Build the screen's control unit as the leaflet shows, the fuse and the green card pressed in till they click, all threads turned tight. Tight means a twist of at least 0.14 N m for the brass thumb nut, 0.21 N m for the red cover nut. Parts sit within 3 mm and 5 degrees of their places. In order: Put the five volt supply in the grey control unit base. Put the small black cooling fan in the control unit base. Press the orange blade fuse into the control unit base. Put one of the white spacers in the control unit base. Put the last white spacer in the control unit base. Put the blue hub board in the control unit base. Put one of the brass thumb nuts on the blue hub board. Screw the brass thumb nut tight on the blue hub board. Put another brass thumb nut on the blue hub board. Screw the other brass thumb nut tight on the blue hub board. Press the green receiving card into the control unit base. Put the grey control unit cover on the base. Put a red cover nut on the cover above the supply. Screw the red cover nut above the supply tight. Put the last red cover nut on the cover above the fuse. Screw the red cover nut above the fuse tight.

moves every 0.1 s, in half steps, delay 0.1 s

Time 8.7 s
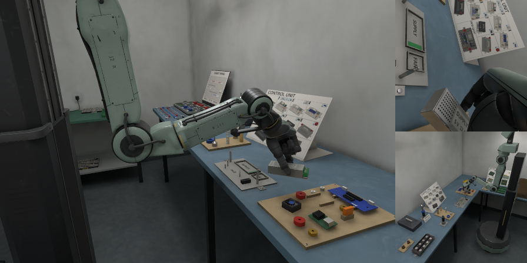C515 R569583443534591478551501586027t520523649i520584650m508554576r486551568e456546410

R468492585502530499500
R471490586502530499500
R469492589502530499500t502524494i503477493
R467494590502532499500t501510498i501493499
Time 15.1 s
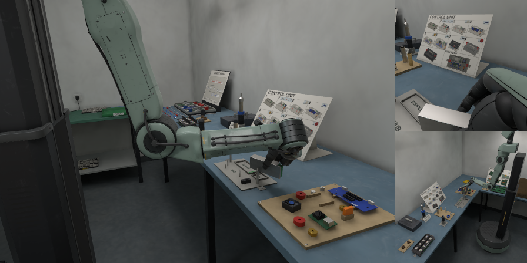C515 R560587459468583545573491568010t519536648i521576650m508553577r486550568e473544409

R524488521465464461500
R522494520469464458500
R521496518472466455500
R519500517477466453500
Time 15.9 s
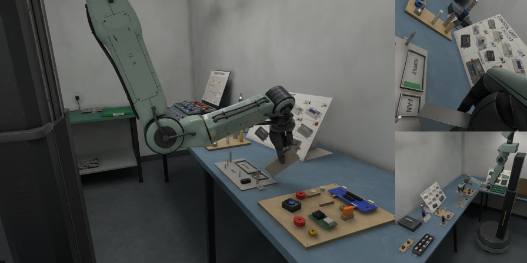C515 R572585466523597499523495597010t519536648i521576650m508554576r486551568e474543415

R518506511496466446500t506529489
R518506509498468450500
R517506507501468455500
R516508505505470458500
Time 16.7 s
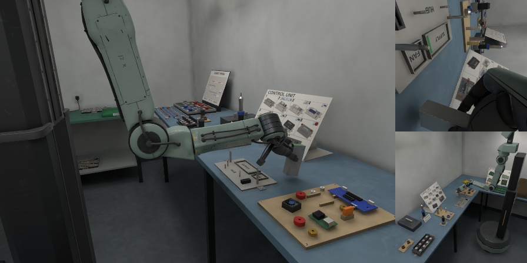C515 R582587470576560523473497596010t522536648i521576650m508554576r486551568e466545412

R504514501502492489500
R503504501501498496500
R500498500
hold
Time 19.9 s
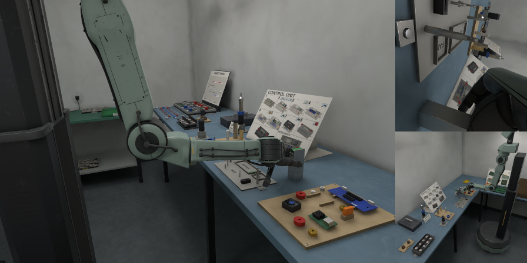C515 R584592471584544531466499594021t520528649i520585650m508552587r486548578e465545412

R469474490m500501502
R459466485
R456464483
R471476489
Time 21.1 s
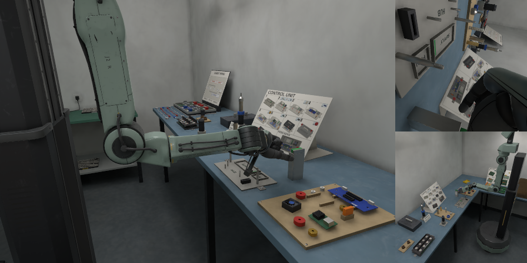C515 R575585469587545517482499598028t519524649i520589650m508553590r486548579e450546409

R505502513503528503500
R504500511503522501500
R501498508500518500500
R501498510500516500500
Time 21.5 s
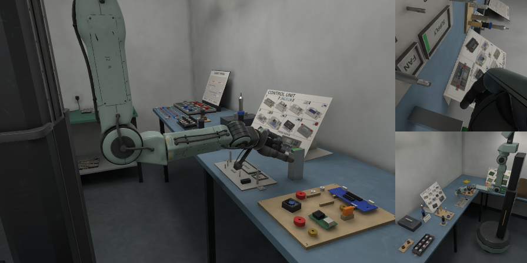C515 R576585471588547499502497600041t519515649i520597650m508553590r486548579e448546409

R503500509503516501500
R503500509503516501500
R503500508500516500500
R503500508500516500500
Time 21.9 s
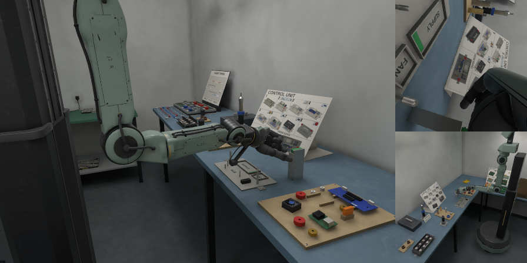C515 R577585472587548488515496599041t519515649i520597650m508553590r486548579e449546409

R503500509503518501500
R503500509503518501500
R505500509501518502500
R504500507501518502500
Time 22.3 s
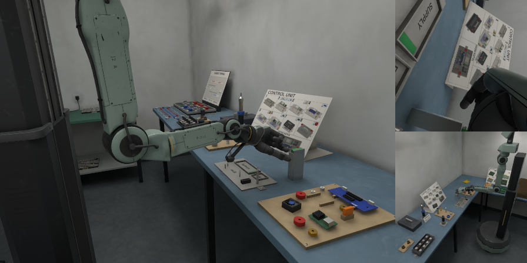C515 R578585474584548476529496595041t519515649i520597650m508553590r486548579e452546411

R503500508502518499500
R503500508502518499500
R506500511501520502500
R509502514501528502500
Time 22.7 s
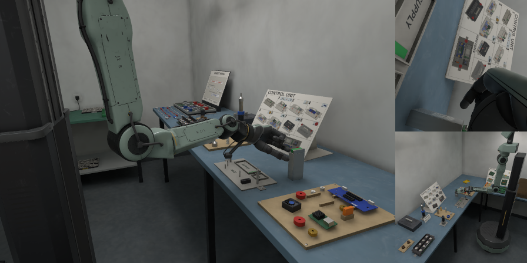C515 R578585475581549467541495591041t519515649i520597650m508553590r486548579e454546413

R510500518503536501500
R512500521505542502500
R514502523505548502500
R517502524504554501500
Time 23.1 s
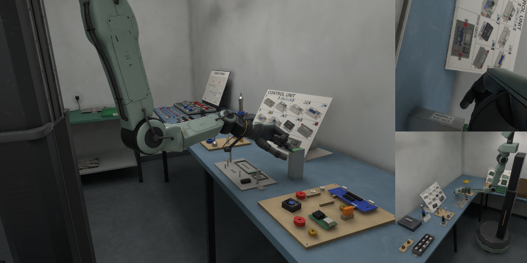C515 R580586478566551446566494575041t519515649i520597650m508553590r486548579e466544426

R515500525504554501500
R514500523504548501500
R512500517504540501500
R509500514503532501500
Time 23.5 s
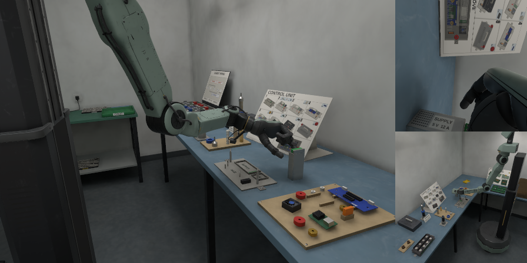C515 R583586481545553428587491548041t519515649i520597650m508553590r486548579e477537441

R507500508503520501500
R503498503501510502500
R500500500501502502500
hold
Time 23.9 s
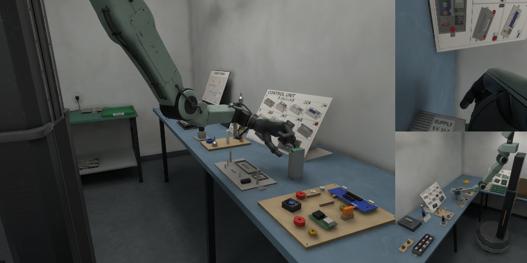C515 R583586483532554422594491532041t519515649i520597650m508553590r486548579e484530452

R499500498
R503508490
R509522478500502500500
R513528470500504500500
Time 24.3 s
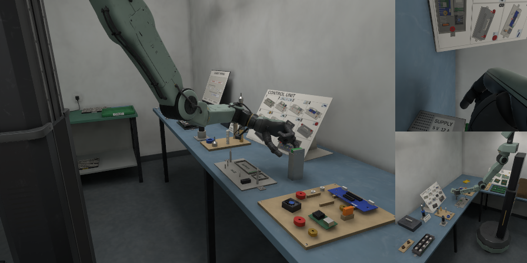C515 R584587482532554422594491532041t519515649i520597650m508553590r486548579e485531451

R514528472501504502500
R512528475
R509524478500500500500
R506514485
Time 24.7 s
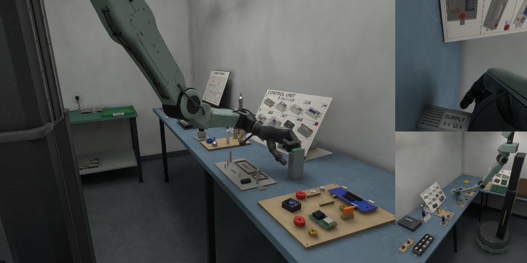C515 R586593476530555422595492530041t519515649i520597650m508553590r486548579e487530450

hold
hold
R500500500t500502500
Rt500506500i500496500
Rt500506500i500495500
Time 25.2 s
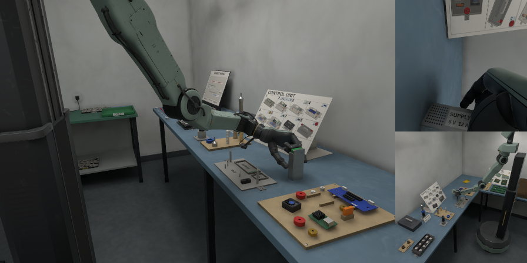C515 R587595475530554422595491530041t519515649i520597650m508553590r486548579e487531449

Rt500505500
Rt500504500i500495500
Rt500503500i500496500
Rt500503500i499495500
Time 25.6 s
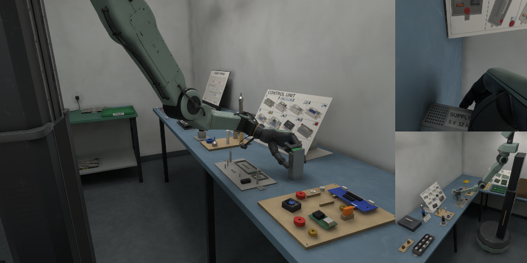C515 R587595475530554422595491530032t519521649i520592650m508553590r486548579e487530449

Rt500504500i499496500
Rt500499500i500496500
Rt501505499i501494499
Rt502517497i503483497m500500497r500500497
Rt503529493i504473493m500499496r500500496
Rt503530492i504472492
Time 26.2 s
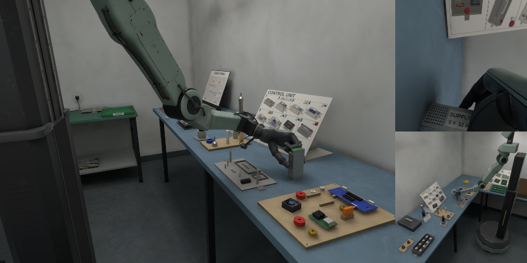C515 R587595474530554422595491530026t519524648i520586650m508553588r486548578e487530449

Rt503531491i504471491m500500496r500500497
Rm500500496r500500497
R500500500t503531492m500500496r500500497
Ri505470491m500500496r500501497
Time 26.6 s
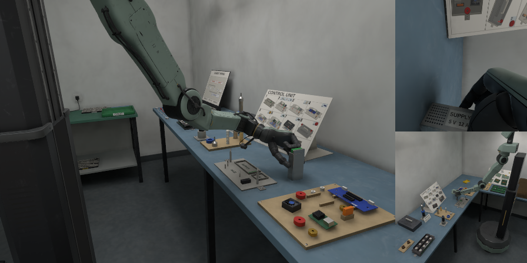C515 R587595474530554422595492530025t519526648i520586650m508552583r486548574e487531449

Rm500500496r500501497
R500490500
R500474500m500501497r500501497
R494466502507500502500
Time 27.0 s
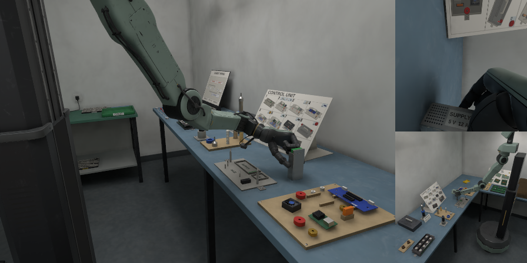C515 R587593474530554422595492530025t520525648i521586650m508552578r486549570e486531448

R484468508517500507500
R472476512529500511500m500501499r500502499
R465484516539500514500
R460490518544500517500
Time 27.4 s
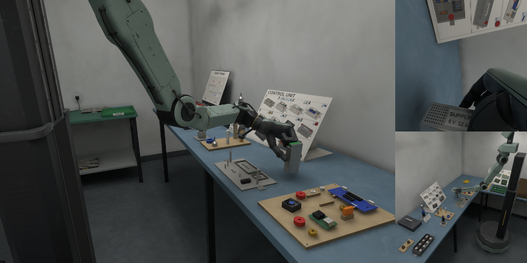C515 R584588476527566430595492530025t520525648i521586650m508553577r486551568e482535443

R454492520551500518500
R448494522558500520500
R446496523560500522500
R445498523562500521500
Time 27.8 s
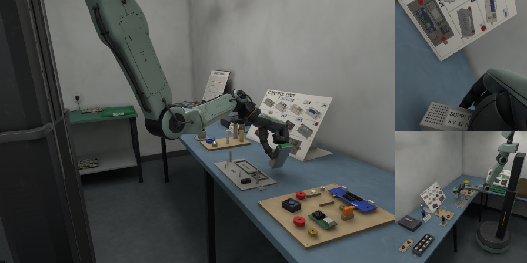C515 R572588483515592465596495527025t520525648i521586650m508554576r486552568e472542430

R446500523562502521500
R446502523563502523500
R446506523563502523500
R446514521562502521500
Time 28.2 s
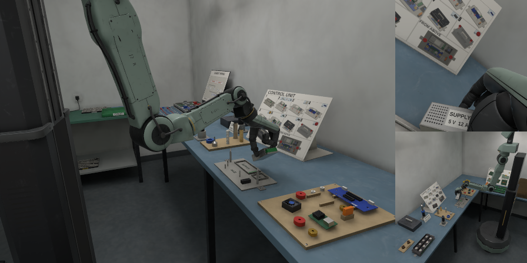C515 R559588490500599511597498525025t520525648i521586650m508554576r486552568e462545419

R446528521562502519500
R451540519556504517500
R470548512536504511500
R491546503515502506500
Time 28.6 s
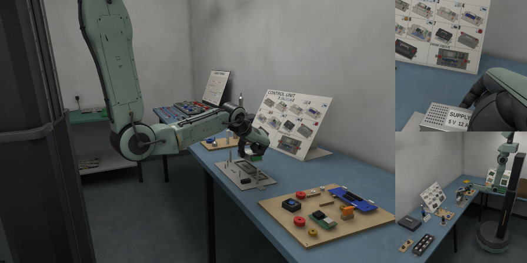C515 R548593496489588547597500524025t520525648i520586650m508554576r486552568e454546412

R498530501
hold
hold
hold
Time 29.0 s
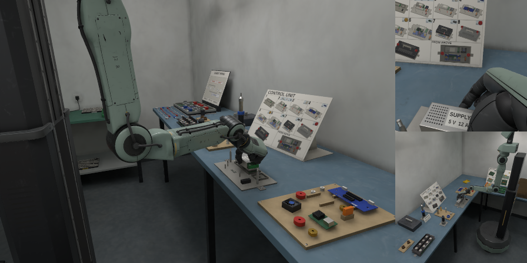C515 R547600497487584553597501523025t519525648i520586650m508554576r486552568e453546411

R500500500
R503504501501502497500
R501508502
R498510501
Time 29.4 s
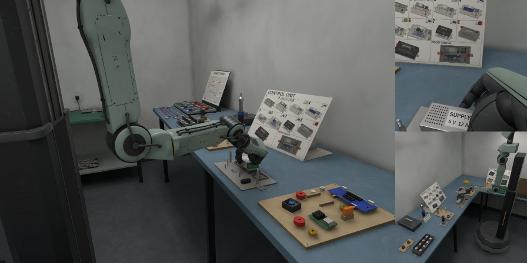C515 R547600497488584553597500522025t519525648i520586650m508554576r486552568e453546411

R500510500500502500500
R500510500
R499510498
hold
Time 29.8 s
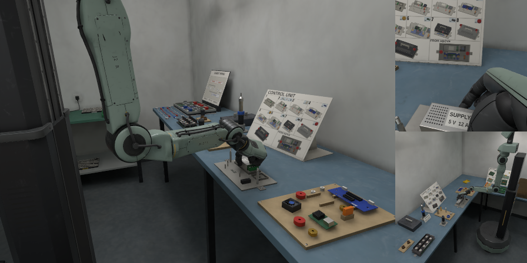C515 R547602497489584553598499521025t519526648i521586650m508554576r486552568e453546411

hold
Rt504529492i503472492
R500500500t502514497i501486497
Rt500499500i501500500
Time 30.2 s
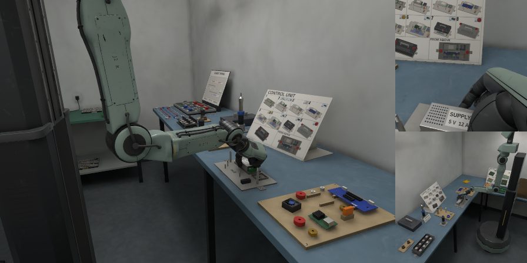C515 R547603497489584553598499522025t519526648i520586650m508554576r486552568e453546411

Ri501500500
Rt500499500i501500500
Ri500500499
Rt500499500i500501500
Rt500494500i500505500m500500501r500499501
Rt500493500i499507500m500499506r500498505
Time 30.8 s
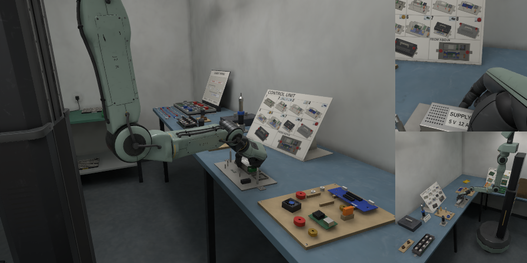C515 R547603497489584553598500521029t519523648i520589650m508554576r486552568e453546411

Rt500495500i499505500m500500507r500499506
Rt500499500i499501500m500500507r500499506
Rt501501500m500500507r500499506
Rm500499506r500498505
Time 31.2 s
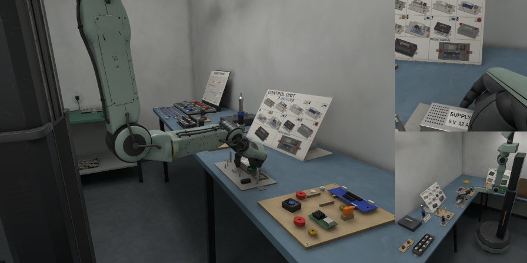C515 R547603497489584553598499521038t519517648i519595650m508554583r486550574e453546411

R501490491r500499504
R505476477
R506466468m500500501
R508462463
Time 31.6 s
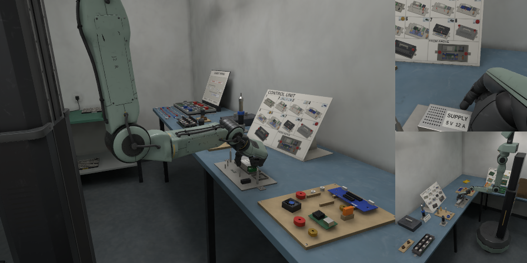C515 R548601495489584553598499521036t520518648i519594650m508553589r486549579e452546410

R507470472
hold
hold
hold
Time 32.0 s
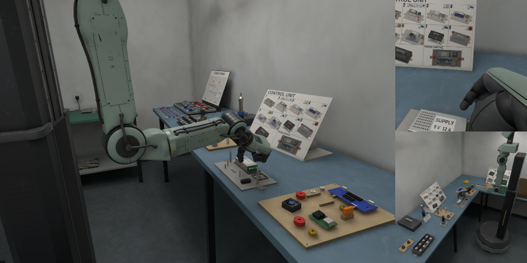C515 R549595489489584553598499521036t520518648i519594650m508553590r486549579e450546409

R500496500
R499476496t500501500i500499500
R501456489499504498500t500506500i501494500m500500499r500500499
R505452458496520499500t500501500i500499500m499500500r500500501
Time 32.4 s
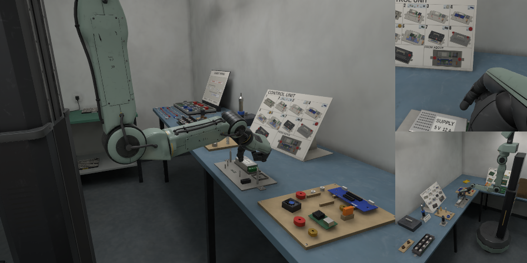C515 R549593489489584553598499521036t520518648i519594650m508553590r486549579e450546409

R508460425489538499500t500504500i500496500m499500500r500499500
R510478408487548500500t500499500i500501500m500500501r500500501
R512494399487552500500
R513506396486552503500
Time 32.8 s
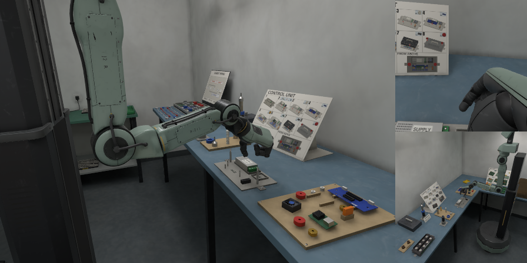C515 R551585472504588548600500492031t520522648i520591650m508552589r486548580e440546405

R514512398487552505500
R515512397487554505500
R515512397485554505500
R515512397486554507500
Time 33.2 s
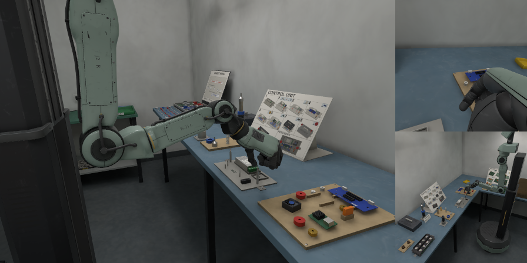C515 R554586452517591538591500459032t520521648i520592650m508553590r486549580e437546404

R515512397488554508500
R517512401488552508500
R517512407489548510500
R513510426491538510500
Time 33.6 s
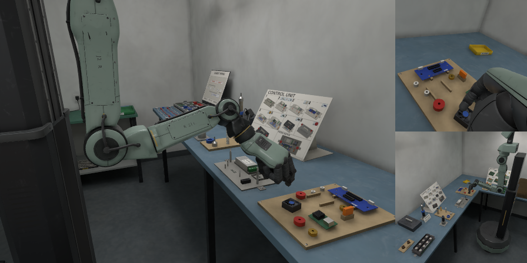C515 R558589429523595522568501427032t520521648i520592650m508553590r486549580e441546406

R510506448494528506500
R504504473497516503500
hold
hold
